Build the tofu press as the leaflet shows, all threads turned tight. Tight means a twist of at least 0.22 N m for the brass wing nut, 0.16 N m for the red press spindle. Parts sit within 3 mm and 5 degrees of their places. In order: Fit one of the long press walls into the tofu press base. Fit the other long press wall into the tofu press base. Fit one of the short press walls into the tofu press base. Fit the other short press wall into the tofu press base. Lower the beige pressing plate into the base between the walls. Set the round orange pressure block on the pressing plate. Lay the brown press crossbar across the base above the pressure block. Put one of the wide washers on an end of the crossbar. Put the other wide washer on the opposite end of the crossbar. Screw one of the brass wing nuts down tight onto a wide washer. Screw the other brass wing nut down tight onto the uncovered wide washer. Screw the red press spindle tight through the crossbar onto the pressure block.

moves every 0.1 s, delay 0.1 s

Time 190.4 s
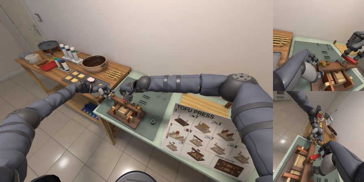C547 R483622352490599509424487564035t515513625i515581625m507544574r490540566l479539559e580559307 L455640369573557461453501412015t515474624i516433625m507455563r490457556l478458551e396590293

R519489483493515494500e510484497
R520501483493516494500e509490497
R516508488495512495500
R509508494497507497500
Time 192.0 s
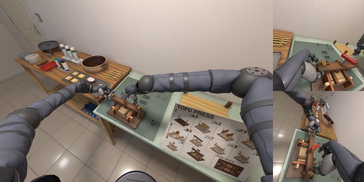C547 R493620344500600500440500580035t515513625i515581625m507544574r490540566l479539559e584553306 L455640369573557461453501412014t515474624i516433625m507455563r490457556l478458551e396590294

R499515502
R499513501501500500500
R498510497505500503500
R496507493509500507500
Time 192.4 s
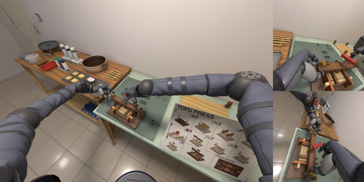C547 R492626344500600501440499580035t515513625i515581625m507544574r490540566l479539559e583556306 L455640369573557461453501412014t516474624i516433625m507455563r490457556l478458551e396590294

R493506490511500509500
R490506490512500509500
R486506494512500509500
R482506498511499509500i501500500
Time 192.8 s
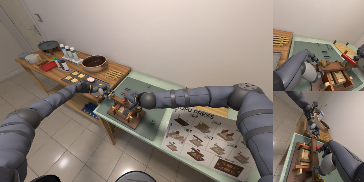C547 R489628340487598518442478578035t515513625i514581625m507544574r490540566l479539559e587566304 L455640369573557461453501412015t515474624i516433625m507455563r490457556l478458551e395590294

R482505504509499507500e494522497
R483504508507499505500e490514500
R486503514i502507501
R490503519500500500500i502511501
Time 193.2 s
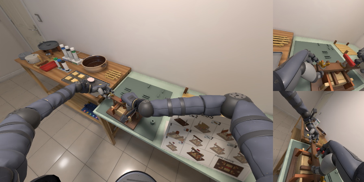C547 R482629342477593530444463574030t515513625i515571624m507544574r490540566l479539559e586576303 L454640369573557462453501412014t514473624i516433625m507455563r490457556l478458551e395590294

R496502522494500495500i501516501 Lt504473490
R501500522488500491500i500522501
R504500521485500488500i499526501 Lt505475492
R504499518486501489500i498529501
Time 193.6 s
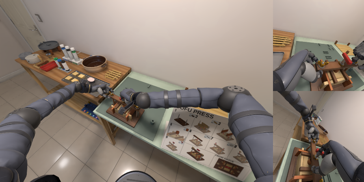C547 R482628348484596520441474577027t515513625i518565624m507544574r490540566l479539559e582570306 L453640371573558463454501411013t513470623i515430625m507455563r490457556l478458551e396590294

R503501513491501492500i498532500 Lt505478493
Ri497530499
Ri497531498
Ri497531497
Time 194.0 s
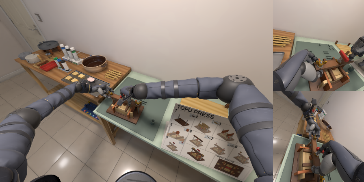C547 R483627349491599511440486578031t515513625i517574626m507544574r490540566l479539559e578561308 L454640370573558464455501411012t514469623i514428625m507455563r490457556l478458551e396590294

Ri497531496
Ri497530495
Ri497530495
Ri498529494
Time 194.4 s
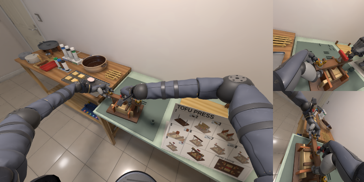C547 R483628349492599511440486579034t515513625i514580626m507544574r490540566l479539559e578561308 L453640371573558464455501411012t514469623i514428625m507455563r490457556l478458551e395590294

R498501506
hold
Ri500526495
hold
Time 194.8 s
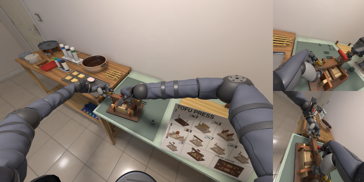C547 R484628349492599511440486579036t515513625i514583625m507544574r490540566l479539559e578561307 L453641371573558464455501411013t514469623i514428625m507455563r490457556l478458551e395590293

Ri501525496
R499499502i501524496
R501499499e501494500
R501497496i501522497
R502493495499500499500i501518497
R500485498496498497500i501515498
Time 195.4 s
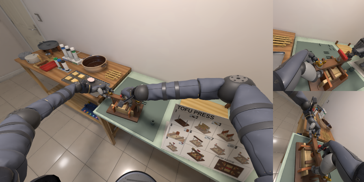C547 R485629347492599510440487579039t515513625i514589625m507544574r490540566l479539559e580561307 L453641370573558464455501411013t515470623i514429625m507455563r490457556l478458551e396590293

R497477503493495494500t500503500i501507499
R493477512493495495500i501488501
R490484520495496496500i501486501
R490493524t499502500
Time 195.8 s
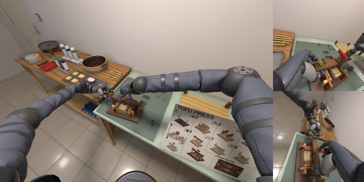C547 R484622348498600502436497577039t515514625i515594624m507544574r490540566l479539559e576552308 L454641369573557463454501411014t516471624i515430625m507455563r490457556l478458551e396590293

R490498525t500502500i500490500e481498503
R491500524i500495500
R492500521t500502500i500496500
R495500512t500501500i500497500
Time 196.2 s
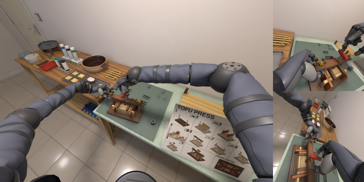C547 R480620358501600500435501576028t515517625i515576626m507544574r490540566l479539559e568551309 L454641369573557463454501411014t516472624i515430625m507455563r490457556l478458551e396590293

Rt501508499i501490499m500500499r500500498l500500499
Rt500501500i499500500m499500501r500501500l500500501 Lt501476491i505530489
R501500500i500502500r500500501l500500501
Rr500500501l500500501
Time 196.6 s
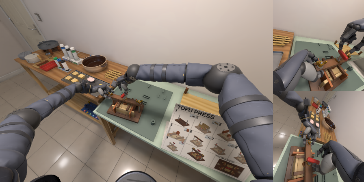C547 R479620361500600500435500576020t516521624i516570625m507544573r490540565l479539559e565552310 L454641369573557463454501411014t516472624i516430625m507455563r490457556l478458551e396590293

Ri500502500
Lt498475491i500529489
hold
hold
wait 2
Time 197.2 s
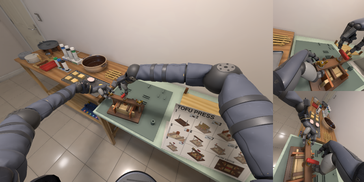C547 R479620361500600500435500576025t515519625i515574625m506544575r490540566l478539560e565552310 L454641369573557462454500411014t518472624i520431626m507455563r490457556l478458551e396590293

R501498498
hold
hold
hold
R502501499500507500500
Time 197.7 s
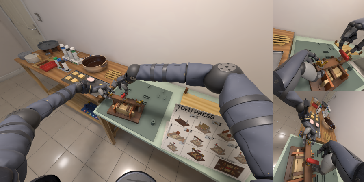C547 R479619361500600500435500576025t515519625i515574625m506544575r490540566l478539560e566551310 L454641369573557462454500411014t518472624i520431626m507455563r490457556l478458551e396590293

R503503497500514500500
R503507496500517500500
R503509496500518500500t500504500i500496500
R502510497500518500500t500508499i500493499m500500499r500500499l501500499e490502501
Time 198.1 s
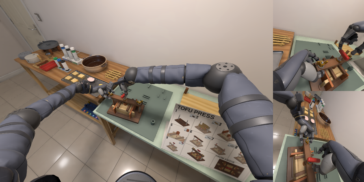C547 R480622360500600500451500587025t515519625i515574625m506544575r490540566l478539560e565551310 L454641369573557462454500411014t518472624i520431626m507455563r490457556l478458551e396590293

R501510499500517500500t500504500i500497500r500500499e488502501
R500509500500518500500t500509498i500492498e486505501 Lt499475491
R501507500500519500500t500499500i500501500r500500501e486506501
R500504499500518500500t500498500m500500501r500500501e488510500
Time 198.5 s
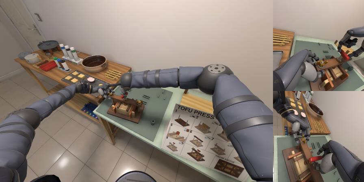C547 R480626360500600500476500597014t515527624i516568625m506543574r490540565l479539559e560553310 L455641369573557462454500411014t519472624i520431626m507455563r490457556l478458551e396590293

R500500499500518500500e488512500
R500500499500518500500e490516499
R501500500501518500500e488519499
R500500499500518500500i499500500e488518498
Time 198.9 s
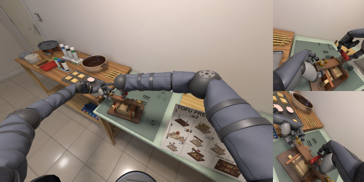C547 R480626360500600500503500600019t515523624i516571625m506543575r490540566l479539559e555558310 L454642369573557462454500411014t519472624i520431626m507455563r490457556l478458551e396590293

R500500499500517500500t501501500i499500500e485518498
R501500500500515499500t503506499i500496499m500500499r500500499e487517497
R501500500500512499500t504511498i500491498m500500497r500500497l500500498e488515497
R501500500500509500500t506512498i500490498l500500497
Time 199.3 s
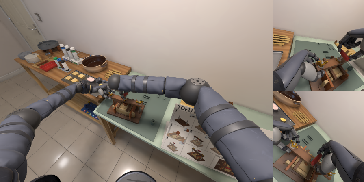C547 R480626360500600500526500597020t509522624i517570625m506543574r490540566l479539559e550565309 L455641369573557462454500411014t519472624i520431626m507455563r490457556l478458551e396590293

R501500500500507500500t507514498i500489498m500500497r500500497e496509497
Rm500500497r500500497l501500497 Lt500475492
Rt509513498m500500497r500500497
Rt509511499i499492498m500500497r500500497l501501498
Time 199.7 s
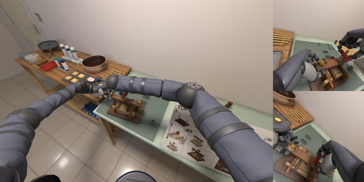C547 R480626360500600500532500595019t507523623i517569625m506544570r490540562l479539556e548569308 L455642369573557462454500411014t519472624i520431626m507455563r490457556l478458551e396590293

Rt509509499i499494498m501500497r500500497l500500498
R502500500500501500500t508508500i499495499l500500498
R502500500500497500500t509505500i499498500m501500500r499500500l501500500
R502500500500493500500t508498500i498504500m500500505r500500502l500500503
R502500500500491500500t507494500i498508500m499500506r500501505
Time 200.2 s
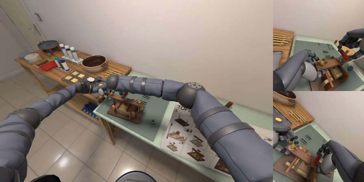C547 R480626360500600500530500595020t508522624i517569625m507544567r490540559l479539553e549569308 L455642369573557462454500411014t519472624i520431626m507455563r490457556l478458551e396590293

R501500500500491500500t507494500i498509500m499500506 Lt500481494i499525491
R500500499500490500500t506495501i498508500r500501503l500500502 L500499499t500493498i499508498
R499499499500490500500t505497501i498505500r500500502 L500498499t500501500i501499500
R499493499500493500500i499500500r500500502l500500502 L500498499t500502500i501498500
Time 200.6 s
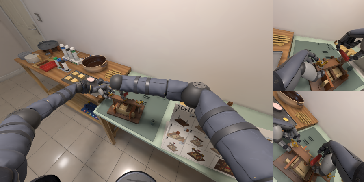C547 R480626360500600500516500599030t514516624i515578625m506543574r490540564l479539557e553569308 L455641369573557462453500412015t518473624i518431625m507455563r490457556l478458551e396590293

R500487500t500501500l500500502 L500497500t500503500i501497500
R504484499t499502500i501498500 L498496501t500504500i501497500
R509484498t498496500i501504500l500500501 L496495502t499509500i499492500m500501505r500502504l501502502
R515486498t499487500i501513500 L492492504t498508500i497494500m500502507r500501504l500501502
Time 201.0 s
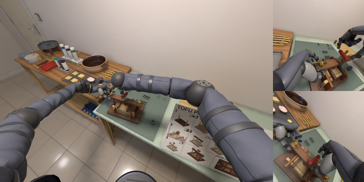C547 R481621360500600500510500599031t516515625i515578625m506543574r490540566l479539559e557566309 L454640369572557462453500412021t518477624i520426626m507455563r490457556l478458551e396589293

R520489498t499479500i500521500e519491501 L489489506t497506500i496497500m500502508r500502507l501502506
R522489498t500482500i500515501 L488486505t498511500i497492500m499500506l500501503
R522489498t500489499i500510499 L487485502t498518500i498484500m499499504r500500504
R521489497 L486484500t499523500i499478499m500499503r500500502l501501503
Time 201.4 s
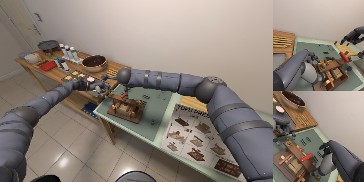C547 R489616359500600500510500599060t515496625i515598626m506543574r490540566l478539559e564564309 L450636371573557462453500412031t516485624i516420626m507457571r490459562l478460556e395587294

R521489497 L484482500i500485500r500500502
R521489498 L483480501i500493499m500500501r500500502
R522489498 L482479501i500499500r500500502
R522489498e521490496 L482479501l500499501
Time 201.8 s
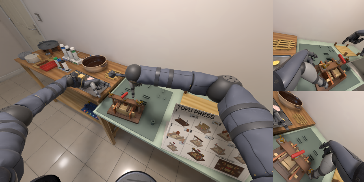C547 R498612358500600500510500599064t515493624i515601625m506543574r490540566l478539559e573562308 L444628371573557462453500412065t515508624i515399625m506457574r490459565l479461558e392584293

R521489498e521491495 L482479500
R519490498 L481479500
R518491498 L481479501
R517491498 L482480501
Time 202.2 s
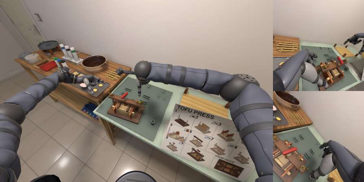C547 R507608357500600500510500599065t515493624i515601625m506543574r490540566l478539559e581559306 L435620371573557462453500412065t515508624i515399625m506457574r490459566l479461559e389580292

R515492498 L482479501
R509496499 L483480501
L484481500
L485483500
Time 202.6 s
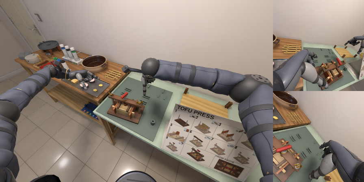C547 R513605357500600500510500599065t515493624i515601625m506543574r490540566l478539559e587558305 L428611372572557462453500412065t515508624i515399625m506457574r490459566l479461559e387576292

L487486500
L493491500
hold
hold
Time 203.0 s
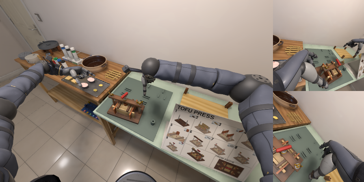C547 R513605357500600500510500599065t515493624i515601625m506543574r490540566l478539559e587558305 L422605372573557462453500412065t515508624i515399625m506457574r490459566l479461559e386573292

hold
L500500500
hold
hold
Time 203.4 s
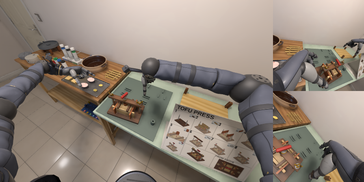C547 R513605357500600500510500599065t515493624i515601625m506543574r490540566l478539559e587558305 L422605371573557462453500412065t515508624i515399625m506457574r490459566l479461559e386573292

hold
hold
hold
